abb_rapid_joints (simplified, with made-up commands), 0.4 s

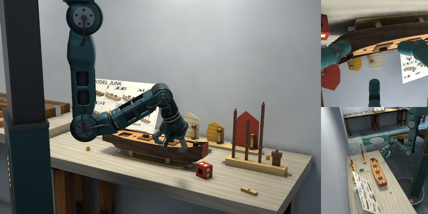R joints 20 -8 127 12 -94 -110, 393 28 899, 30 68 -67, -35 73 59, 74, tips 0 -46 152, 39 23 152, -39 23 152. Torso joints 706. Base. Camera -245 -1280 1377, 40 89 -24, 91 -41 0
MoveAbsJ [19.5,-8.1,127.4,11.6,-94.3,-110.2], v10, fine, tool0;
g_MoveTo 74.0;
Set_thumb [0.0,-45.8,152.3];
Set_index [39.0,22.5,152.1];
Set_middle [-39.1,22.6,152.5];
Set_torso [705.7];
Set_base [0.0,0.0,0.0];

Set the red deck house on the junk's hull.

MoveAbsJ [23.5,-5.9,120.4,17.3,-97.2,-98.6], v80, fine, tool0;
g_MoveTo 74.4;
Set_thumb [0.0,-46.0,152.3];
Set_index [39.3,22.7,152.2];
Set_middle [-39.3,22.8,152.5];
Set_base [0.1,0.0,0.0];
